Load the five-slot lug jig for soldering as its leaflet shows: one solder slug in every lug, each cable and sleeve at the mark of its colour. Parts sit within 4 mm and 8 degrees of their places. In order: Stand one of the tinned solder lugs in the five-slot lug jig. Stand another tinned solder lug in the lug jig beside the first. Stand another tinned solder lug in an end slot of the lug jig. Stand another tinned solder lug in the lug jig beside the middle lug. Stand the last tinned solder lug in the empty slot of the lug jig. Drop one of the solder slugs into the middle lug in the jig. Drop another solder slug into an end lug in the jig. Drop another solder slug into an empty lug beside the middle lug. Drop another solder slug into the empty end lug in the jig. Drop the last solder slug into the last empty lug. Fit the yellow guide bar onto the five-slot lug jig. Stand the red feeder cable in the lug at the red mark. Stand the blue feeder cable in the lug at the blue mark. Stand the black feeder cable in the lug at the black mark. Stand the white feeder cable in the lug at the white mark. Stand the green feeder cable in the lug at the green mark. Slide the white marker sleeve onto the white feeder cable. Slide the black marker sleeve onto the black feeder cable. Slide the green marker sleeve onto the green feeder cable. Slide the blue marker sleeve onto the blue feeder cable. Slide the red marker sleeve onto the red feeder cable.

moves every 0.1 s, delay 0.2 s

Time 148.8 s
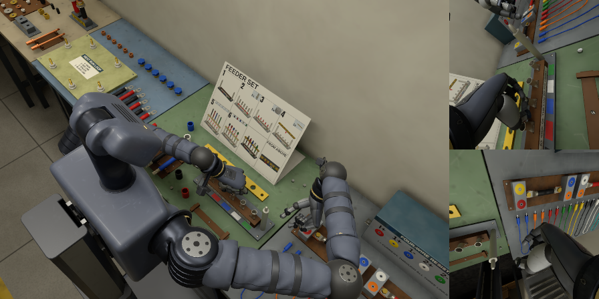C553 R550767381417553485555578470019t515523624i515570625m507543574r490540566l479539560e564711316 L508790419503599512402500520002t517466606i518443608m506456564r490458557l479459552e419757465

Lt500501500i500499500
Lt500502500i500498500
Lt500504501i499496500
Lt500505501i499496500
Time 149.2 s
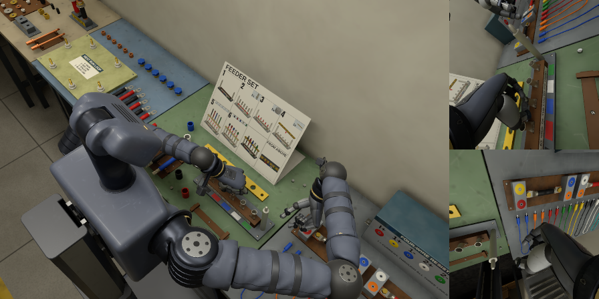C553 R549767381417553485555578470019t515523624i515570625m507543574r490540566l479539560e564711316 L508790419503599511402500520003t517467606i518442608m506456564r490458557l479459552e419757465

Lt500503500i499495500m500500502r500501502l500501501
Lt500501499m500501503
L500499500t500499499m500501504r500501503l500501503
L500492500t500499500m500501505r500501504l500501504
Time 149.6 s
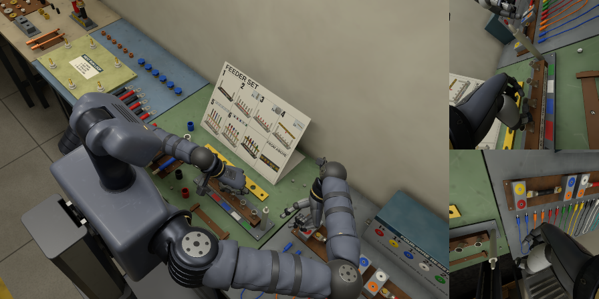C553 R549767381417553485555578470019t515523624i515570625m507543574r490540566l479539560e564711316 L508790419503599512402500520010t517471606i518436608m506456566r490459559l478460553e419757465

L500483499m500500506r500501504
L500473496500499501500m500500505r500501504l501500504
L501468489499497501500l501500502
L504473472497495500500m500500502r500500502l500500502
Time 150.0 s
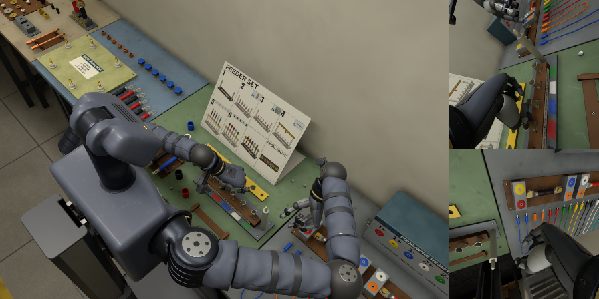C553 R549767381417553485555578470019t515523624i515570625m507543574r490540566l479539560e564711316 L508781418502599511402500518009t517470606i517436608m506457573r491460564l479461558e422756465

L506483456495494500500l500500501
L507496447495493501500l500500501
L507507445495492501500
L506515447495493501500r500500501e522515462
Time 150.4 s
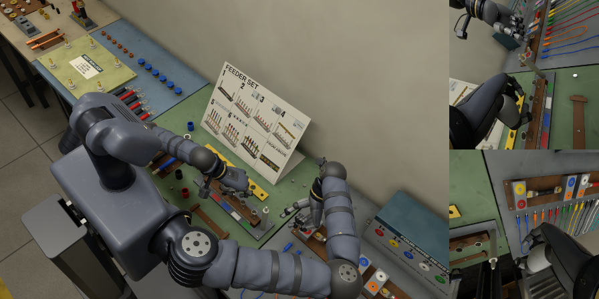C553 R549767381417553485555578470019t515523624i515570625m507543574r490540566l479539560e564711317 L511776402501600506401500510009t517470606i517435608m506457574r491460565l479461559e435759456

L505520451496495500500
L505526457498497500500
L504531463
L503532475
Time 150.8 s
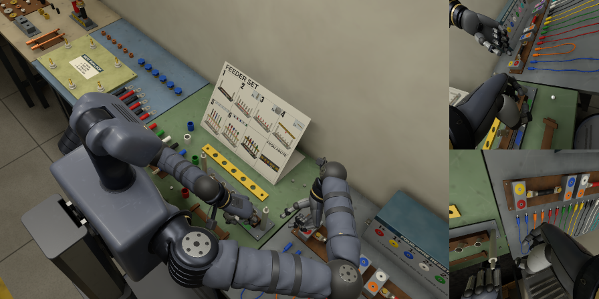C553 R549767381417553485555578470019t515523624i515570625m507543574r490540566l479539560e564711317 L513784381500600500400500502009t517470606i517435608m506457574r491460566l479461559e442765440

L501530487
L500524495
L499518500
L500510501
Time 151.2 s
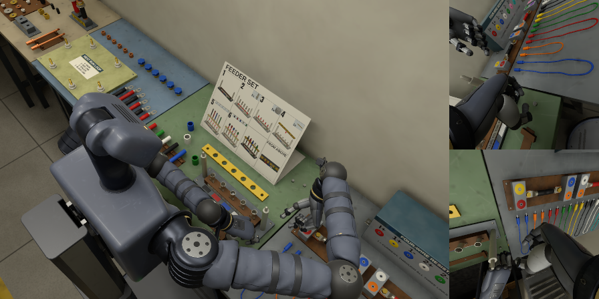C553 R550767381417553485555578470019t515523624i515570625m507543574r490540566l479539560e564711317 L514797373500600500400500502009t517470606i517435608m506457574r491460566l479461559e440769435

L500503500
hold
hold
L499504500t500501500i500499500
L499509500
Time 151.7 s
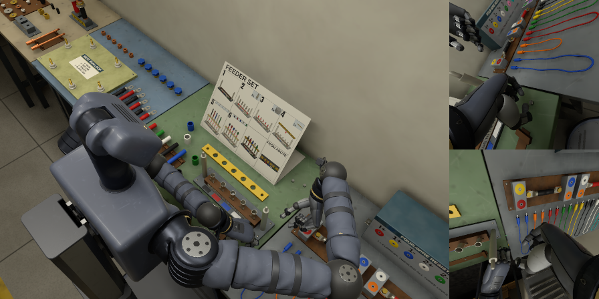C553 R550767381417553485555578470019t515523624i515570625m507543574r490540566l479539560e564711317 L514799373500600500400500502009t517470606i517435608m506457574r491460566l479461559e439770435

L499513500e497500502
L500513500t500501500
L500512500
L499511500
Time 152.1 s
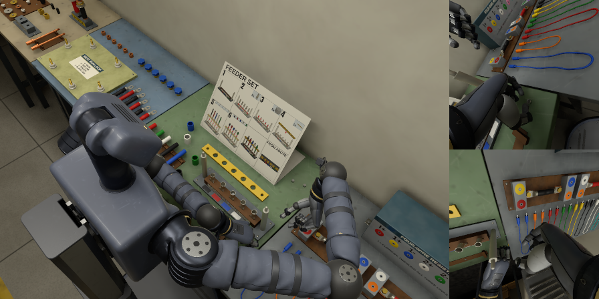C553 R550767381417553485555578470019t515523624i515570625m507543574r490540566l479539560e564711316 L514804373500600500400500502011t517471606i517435608m506457574r491460566l479461559e438770435

L499508500
L500505500
hold
hold
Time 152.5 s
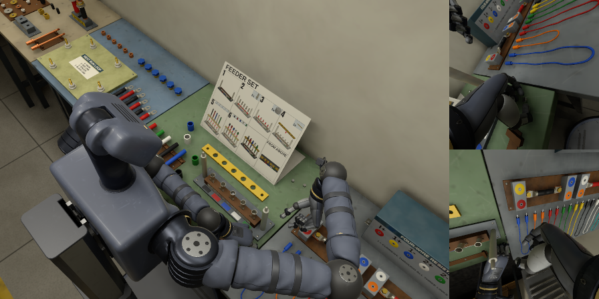C553 R549767381417553485555578470019t515523624i515570625m507543574r490540566l479539560e564711317 L514808373500600500400500502011t517472606i518435608m506457574r491460566l479461559e436771434

L500501500t500496500i500504500
Lt500495500
Li500505500
Li500504501
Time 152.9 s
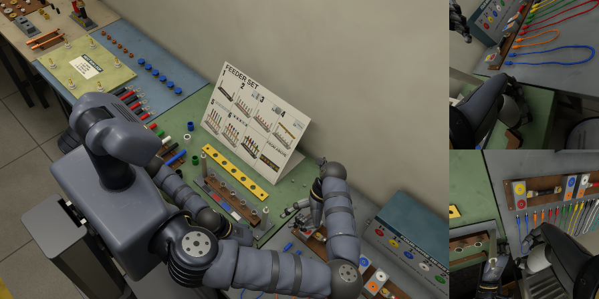C553 R550767381417553485555578470019t515523624i515570625m507543574r490540566l479539560e564711317 L514808373500600500400500502006t517468606i518438607m506457574r491460566l479461559e436771434

Lt500498500i500504501
Li500504500
Lt500497500i501505500
Lt500500499i500501499
Lt501498498i501503498m500500497r500500497l500500498
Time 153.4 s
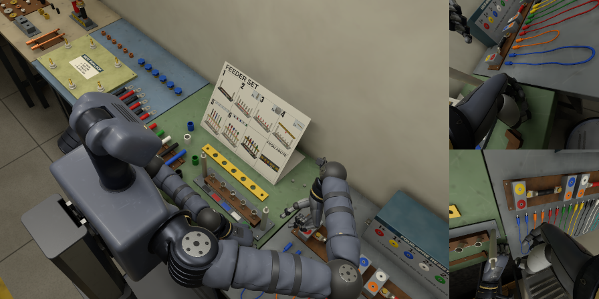C553 R550767381417553485555578470019t515523624i515570625m507543574r490540566l479539560e564711317 L514808373500600500400500502002t517466607i518441608m506457574r491460566l479461559e436771434

Ll501500497
Lt501496498i501504499m500500497
L500497500t500497499m500500497r500500497l501499497
L500493500m500500497
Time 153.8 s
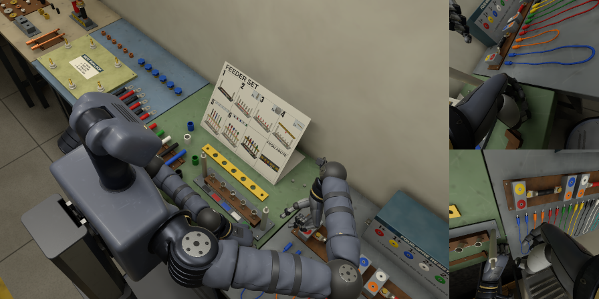C553 R550767381417553485555578470019t515523624i515570625m507543574r490540566l479539560e564711317 L514808373500600500400500502001t518466606i519442607m507457571r491460564l479461557e436771434

L500489500t500496499m500500497r499500497l500500498
L500486500m500500497r499500497l500500498
L500477500
L499467500m500499498r500499498l500499498
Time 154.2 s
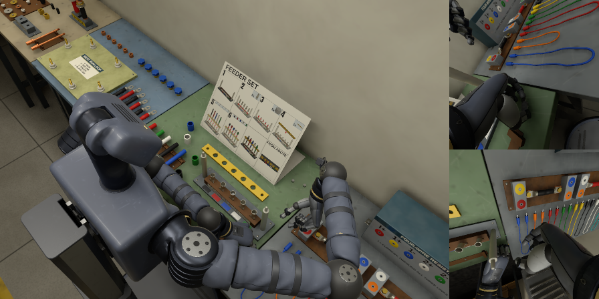C553 R550767381417553485555578470019t515523624i515570625m507543574r490540566l479539560e564711317 L514805373500600500400500502001t517466606i519443608m507457568r490460560l479460555e437770435

L492457500e512493504
L484453503e511493506
L477456514500495500500m500500499r500498499e502495509
L475464528500489500500e494498512
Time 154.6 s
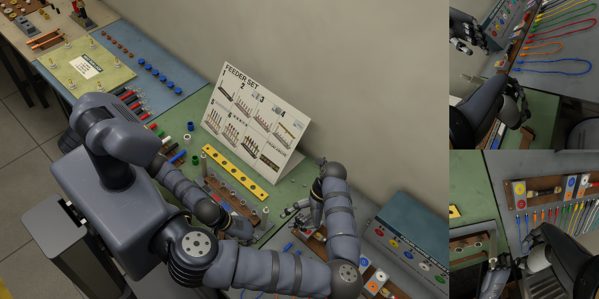C553 R550767381417553485555578470019t515523624i515570625m507543574r490540566l479539560e564711317 L512789374500600500400500502001t517465606i519443608m507456566r490459558l479459552e441768436

L496477540500482500500e497497510
L522489546500477501500e505495505
L537499543500476501500e511494500
L540506535501478501500e513494496
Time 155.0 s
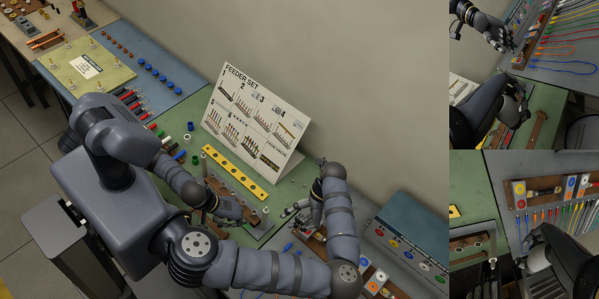C553 R549767381417553485555578470019t515523624i515570625m507543574r490540566l479539560e564711317 L507776386501600499402501483001t517465606i519443608m507456565r490458557l479459552e441766440

L533513526501483500500e510497495
L523518518501488499500e504500496
L512520509500493499500e498502497
L504517503
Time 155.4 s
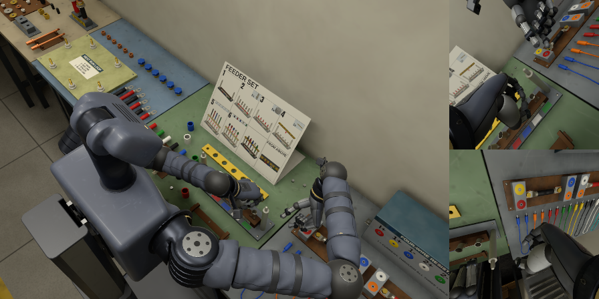C553 R550767381417553485555578470019t515523624i515570625m507543574r490540566l479539560e564711316 L522780400499600500411499455001t517465606i519443608m507456565r490458557l479459552e445765438

L500511500
hold
L500500500
hold
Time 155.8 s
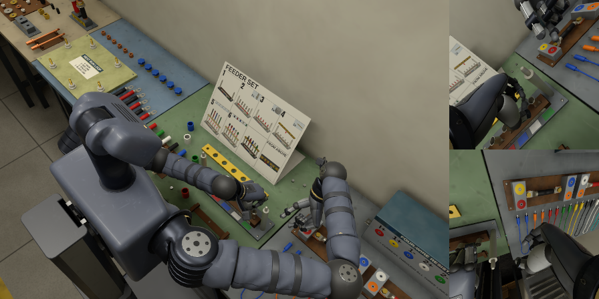C553 R550767381417553485555578470019t515523624i515570625m507543574r490540566l479539560e564711317 L524786402500600500412500452001t517465606i519443608m507456565r490458557l479459552e443766438

hold
L502503499
L503506498
L503508497
L502509498
L500508499
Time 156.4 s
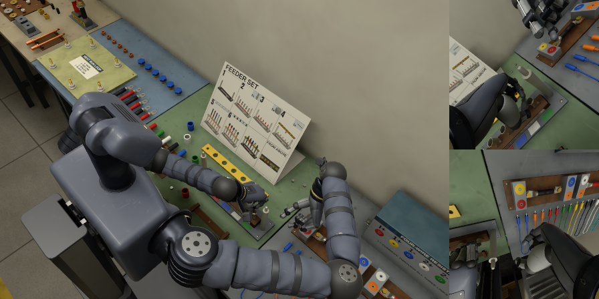C553 R550767381417553485555578470019t515523624i515570625m507543574r490540566l479539560e564711317 L525787401500600500412500452001t517465606i519443608m507456565r490458557l479459552e443766437

L499505500
hold
hold
L500500500
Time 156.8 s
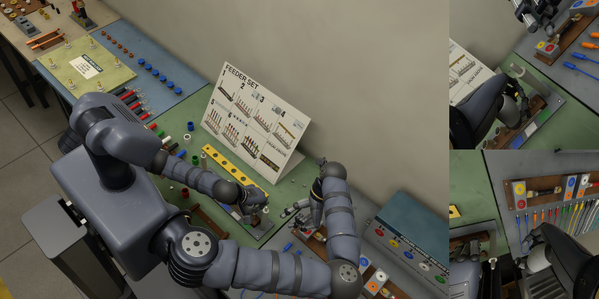C553 R549767381417553485555578470019t515523624i515570625m507543574r490540566l479539560e564711317 L525790401500600500412500452001t517465606i519443608m507456565r490458557l479459552e442767437

Lt502497498
Lt501497499i500503499
Lt500499500i500501500
Lt499501500i500499500
Lt499502500i500498499
